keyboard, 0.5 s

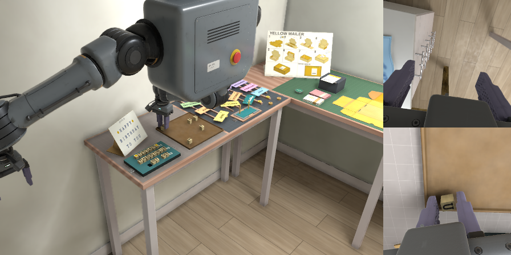R -142 944 1541, 0 100 0, 84 0 -54, 29. L -586 792 895, 0 100 0, 71 0 71, 94. Base. Camera 977, 0 53 85, 100 0 0

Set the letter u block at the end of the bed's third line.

R> f2 x29
